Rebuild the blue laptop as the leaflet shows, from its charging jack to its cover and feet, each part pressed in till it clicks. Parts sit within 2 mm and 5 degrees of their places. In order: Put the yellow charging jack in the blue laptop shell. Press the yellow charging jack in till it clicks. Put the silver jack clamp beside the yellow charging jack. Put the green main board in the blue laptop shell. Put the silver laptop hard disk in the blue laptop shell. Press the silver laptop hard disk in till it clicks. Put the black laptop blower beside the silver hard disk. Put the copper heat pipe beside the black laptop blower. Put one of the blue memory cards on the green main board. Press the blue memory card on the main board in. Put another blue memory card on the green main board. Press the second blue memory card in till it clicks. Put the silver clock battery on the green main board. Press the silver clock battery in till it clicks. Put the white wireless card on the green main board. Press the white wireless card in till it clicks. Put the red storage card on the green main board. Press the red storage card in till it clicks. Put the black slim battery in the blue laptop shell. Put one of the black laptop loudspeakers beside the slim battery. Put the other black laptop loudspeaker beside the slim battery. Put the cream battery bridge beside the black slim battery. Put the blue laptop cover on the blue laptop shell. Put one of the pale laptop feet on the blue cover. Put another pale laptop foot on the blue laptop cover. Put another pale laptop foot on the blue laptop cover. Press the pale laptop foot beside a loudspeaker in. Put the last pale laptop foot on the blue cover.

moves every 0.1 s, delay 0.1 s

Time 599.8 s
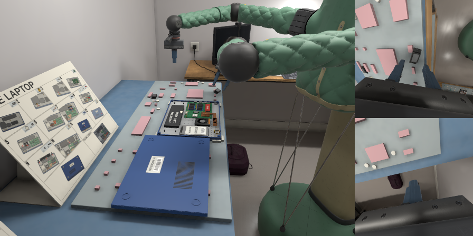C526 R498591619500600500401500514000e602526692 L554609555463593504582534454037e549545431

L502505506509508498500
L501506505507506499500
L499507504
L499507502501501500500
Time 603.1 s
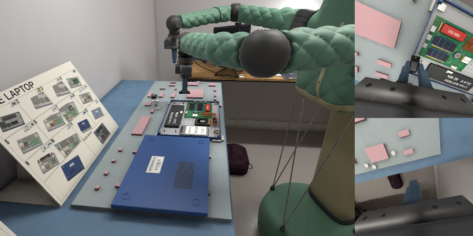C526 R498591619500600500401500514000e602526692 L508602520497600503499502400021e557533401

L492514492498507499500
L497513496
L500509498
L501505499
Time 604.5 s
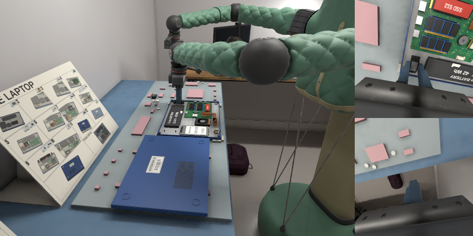C526 R498591619500600500401500514000e602526692 L503611515498600500487500401021e557538401

L501501499
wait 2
L501502500
L501504500
L501506499
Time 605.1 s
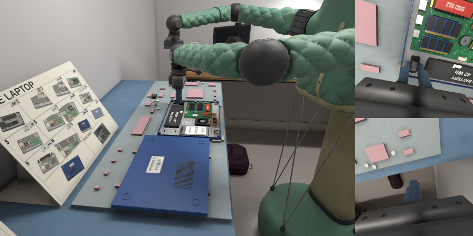C526 R498591619500600500401500514000e602526692 L503612515498600500487500401021e557539401

L501508499
L500508499500500500500
hold
L500505500
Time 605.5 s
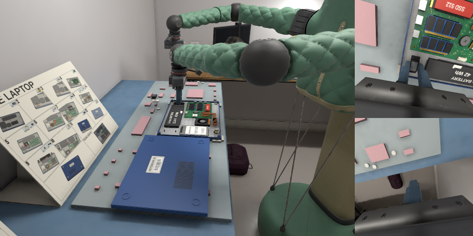C526 R498591619500600500401500514000e602526692 L503613515498600500487500401021e557539401

L500502500
R501498499 L500500500
L500498500
L500497500
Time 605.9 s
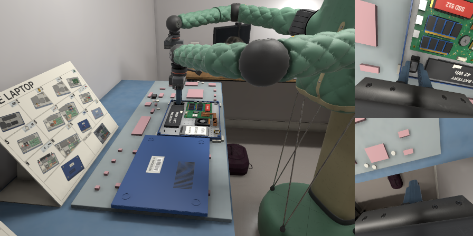C526 R498592619500600500401500514000e602526692 L503613515498600500487499401021e557539401

hold
hold
R502498499500500500540 L500497500501500500510
R501498499500500500540 L500497500501500500505
R501498499500500500540
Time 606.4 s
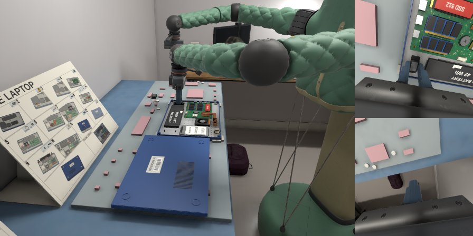C526 R498591619500600500401500514000e602526692 L503613515498600500487500401027e557539401

R501498499500500500540
R502498499500500500537
hold
hold
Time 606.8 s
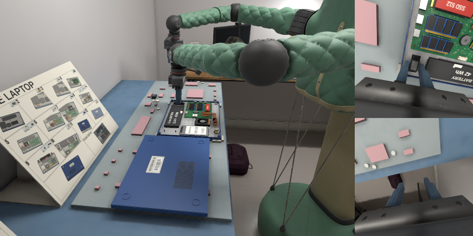C526 R498591619500600500401500514060e602526692 L503612516498600500487500401026e557539401

hold
R499499494500503500500 L501493499e498496505
R496500485500508500500e482495491 L501483498e498491505
R492501473500515500500 L501475493
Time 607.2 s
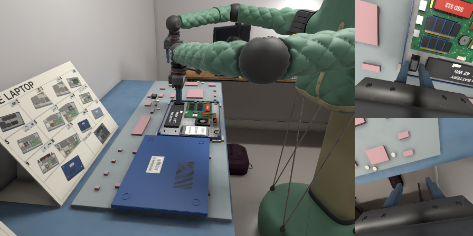C526 R498592618500600500402500517060e601526692 L503611515498600500487500401026e557537401

R487503461500522500500 L502473485
R485505454500526500500 L502479473
R484503453500527500500e458491472 L501485460
R484503452500527501500 L502491452
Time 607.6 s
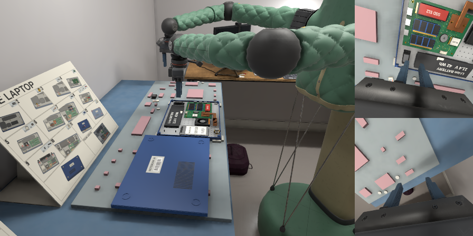C526 R493594603500600500411500545060e589523684 L503602509498600500487500401026e560532395

R484503452500527501500 L502494449
R485505452500528500500 L502495448
R484504453500528500500e459496464 L502496449
R484504453500528500500e460496462 L502495449499500499500
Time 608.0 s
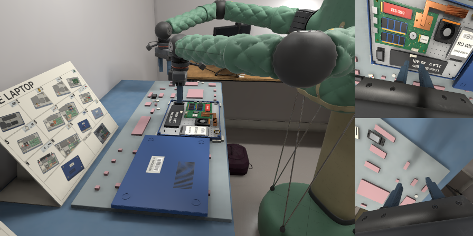C526 R484596579500600500442500581060e573520672 L504599484498600501487500401026e569531378

R484504453500528501500e462499461 L502495448
R484505453500527501500e464500460 L502495448
R484504453499527501500e464501457 L502494447
R486505457499525500500e469503461 L502494447
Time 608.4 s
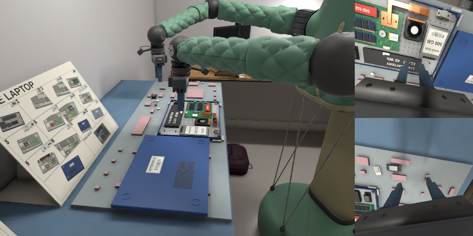C526 R477599559500600500480500598060e558518656 L505597461498600500487500401026e581530363

R489510466500520500500 L503495448
R493513477500513501500 L503495449
R497516487500508501500 L502496448e523502479
R499515495 L502495448500500499500e522500481
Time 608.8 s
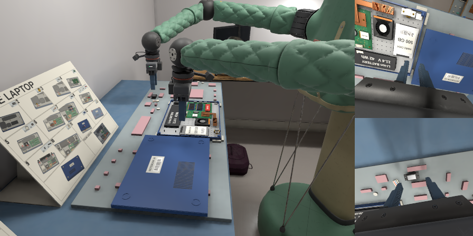C526 R473605545500600500507500600060e549519644 L506596438499600500487500401026e594530349

R500511499 L502494449e521501483
R501506500 L502495448e521502484
R502503500 L502496449
L501495447
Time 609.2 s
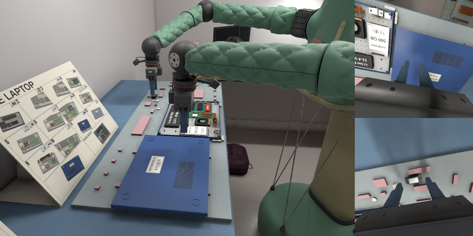C526 R472610544500600500508500600060e547521642 L507594415500600500487500401026e607529340

R501499500 L502495448
L502495449
L502495450e514501492
L501496456e511500494
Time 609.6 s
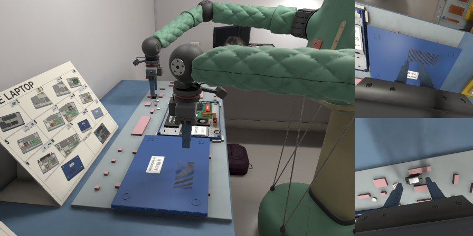C526 R472610544500600500508500600060e547521642 L508593392500600501487501401026e619530332

L501495464e506500497
L501495473
L502497483
L501498491
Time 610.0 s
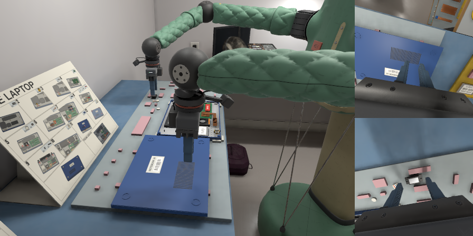C526 R472610544500600500508500600060e548522642 L508592377499600501487500401026e626529329

hold
L501498501
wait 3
L501498502
R501499502 L501498503
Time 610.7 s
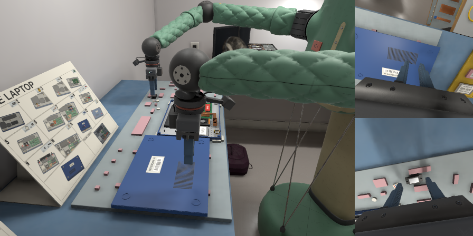C526 R472610544500600500508500600060e547522642 L508592376499600500487500401026e627529328

L500498504
R501499502
hold
hold
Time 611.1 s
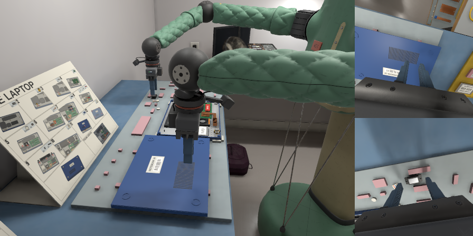C526 R472610544500600500508500600060e548522642 L508592376499600500487500401026e626529329

R501500501
R501506501e494505492
R501513500e494507492
R501514500e494509492 L501498501
R501511501e494510492 L501498501500500499500
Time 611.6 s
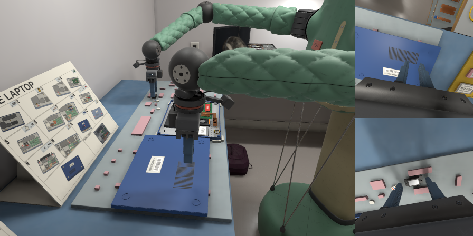C526 R472614544500600500508500600060e547523642 L508591376499600500487500401026e626529329

R501504501e495507493
Re496504494
hold
hold
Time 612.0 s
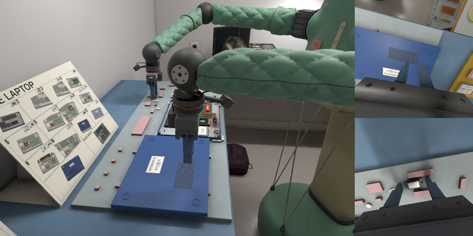C526 R472616544500600500508500600060e547524641 L508591376500600500487500401026e626529329

R501499501500500500460
R500499501500500500460
R500499501500500500460
R501498501500500500460
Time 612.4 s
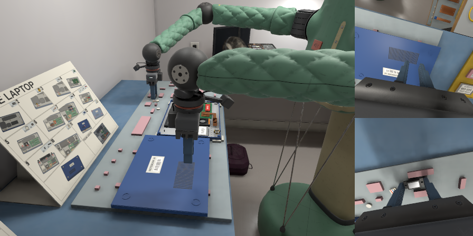C526 R472616544500600500508500600050e547524641 L508591376500600500487500401026e626529329

R501497501500500500490
R501489501500500500490
R503480500500500500490
R508476498
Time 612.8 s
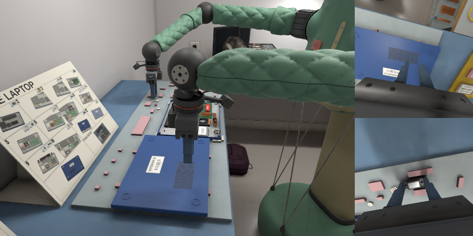C526 R472613544500600501508499600050e547523641 L508591376500600500487500401026e626529329

R514477494
R523483489e499493497
R527493487e498496496
R524503489e497502496 L501499501
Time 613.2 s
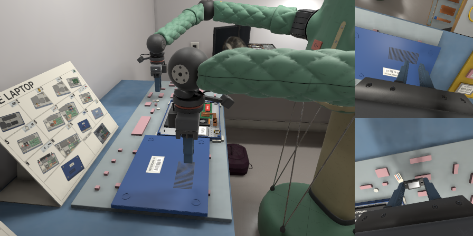C526 R480605540500600501508499600050e548519643 L508591376500600500487500401026e626529329

R517511492
R510518496
R504522500
R502518501
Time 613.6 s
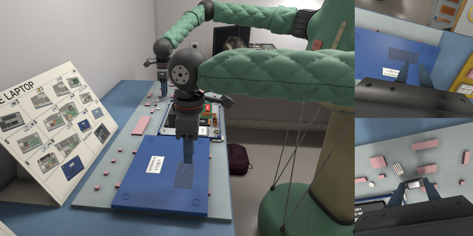C526 R486612537500600501508499600050e548520643 L508592376500600500487500401026e626529329

R501510501
R501504501
hold
hold
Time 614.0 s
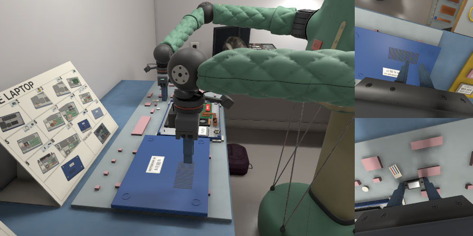C526 R486616537500600501508499600050e547523642 L508591376500600500487500401026e626529329

hold
R501499501500500500510
R501499501500500500505
hold
hold
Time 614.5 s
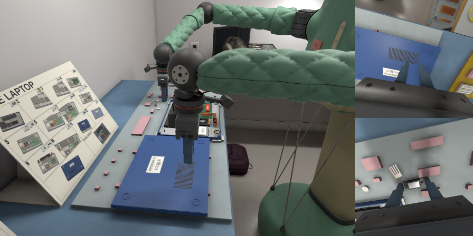C526 R486616537500600501508499600055e547523642 L508592376500600500487500401026e626529329

R501497501
R501488501e498495496
R501479501499498501500
R501476501500492500500
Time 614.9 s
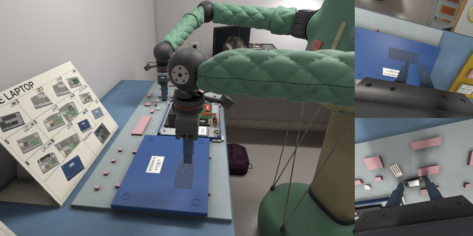C526 R486613537500600500508500600055e548522642 L508592376500600500487500401026e626529329

R501479501500485500500
R500487501500473500500e496499494
R501494502500463500500e497502496
R501497501500459500500e496505495
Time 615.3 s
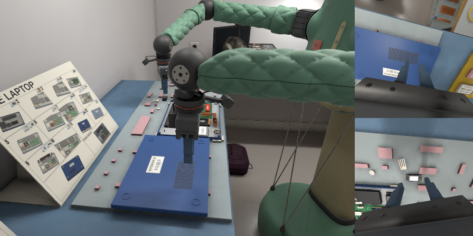C526 R486606537500600500476500597055e549519644 L508591376500600500487500401026e626529329

R501498501500457500500
R501497501500455500500e496505495
R501498501500456500500
R501497501500459500500e495503493
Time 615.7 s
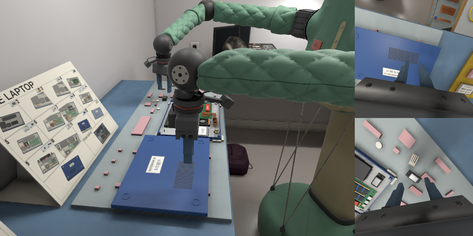C526 R486605537500600500421500562055e549520644 L508592376500600500487500401026e626529329

R501498501500463500500
R500500501500471500500
R501504501500480500500
R501506501500489500500
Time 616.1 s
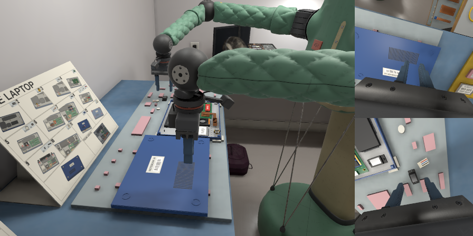C526 R486606537500600500401500516055e549521644 L508591376500600500487500401026e626529329

R501507501500495500500
R501505501
R501502501
hold
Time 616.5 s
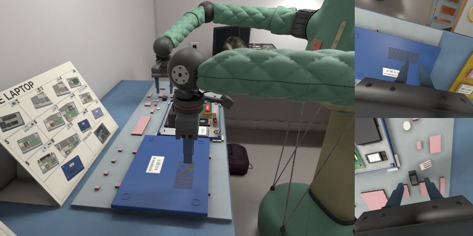C526 R486609537500600500400500509055e549523644 L508592376500600500487500401026e626529329

hold
hold
R501504501500500500478
R501509501e495504493
R501511501
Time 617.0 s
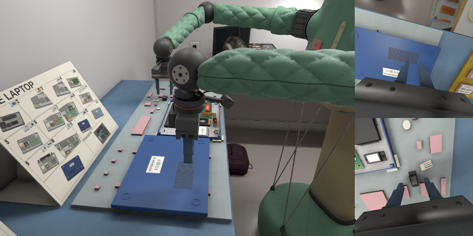C526 R486611537500600500400500509042e548523644 L508591376500600500487500401026e626529329

R501510501
R501508502
R501504502
R501501501
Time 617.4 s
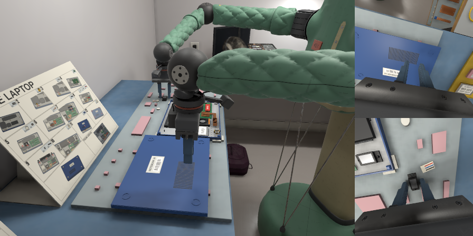C526 R486615537500600500400500509033e548525643 L508592376500600500487500401026e626529329

hold
hold
hold
R501499501500500500468
hold
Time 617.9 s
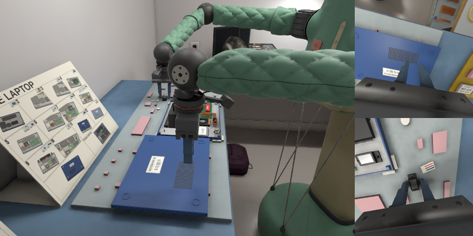C526 R486615537500600500400500509033e548525643 L508591376500600500487500401026e626529329

hold
hold
R501493501
R501483501
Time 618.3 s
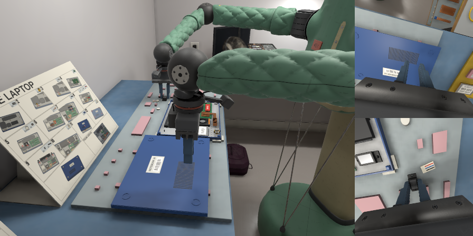C526 R486615537500600501400500509021e548525643 L508592376500600500487500401026e626529329

R501474499499499500500
R502468494500497500500e496489492
R502471484500492500500e491488484
R503482472500486500500e485495475
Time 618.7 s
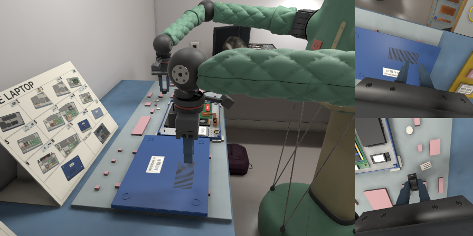C526 R486604535500600500400500505021e548521643 L508591376500600500487500401026e626529329

R503491461500480500500e480499466
R504497454500476500500
R505498450500475500500
R505498450500475501500e478506455
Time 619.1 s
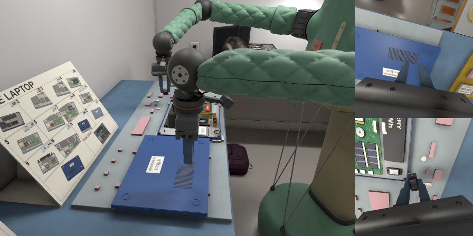C526 R488601517500600501403501474021e542518631 L508592376500600500487500401026e626529329

R505498449499474501500e479504452
R505499450499474500500e481505452
R505499450500474500500e483509453
R505498450500474501500e484509450
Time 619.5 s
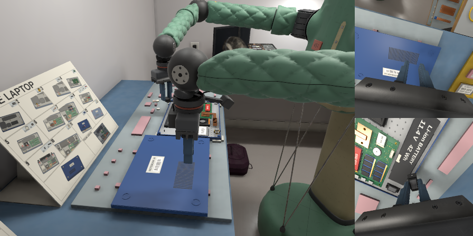C526 R490601494500600501421500439021e534519613 L508591376500600500487500401026e626529329

R505499449499474500500e486509450
R505498449499474500500e488508449
R505498452500475501500e490509449
R505498452500475501500e492510449
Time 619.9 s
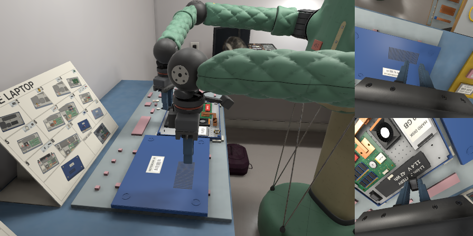C526 R492601471500600500451500413021e529520593 L508592376500600500487500401026e626528329

R504500455499477500500e494511452
R504504462499481500500
R503509474500486501500
R502513486500492501500
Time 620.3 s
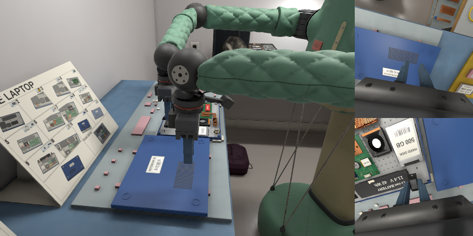C526 R494603453500600500481500402021e527523575 L508592376500600500487500401026e626528329

R502514494499496500500
R501511499
R501506501
R501503501
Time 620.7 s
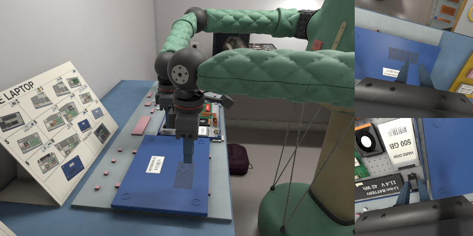C526 R494608450500600500487500401021e527527571 L508591377500600500487500401026e626528329

hold
hold
hold
hold
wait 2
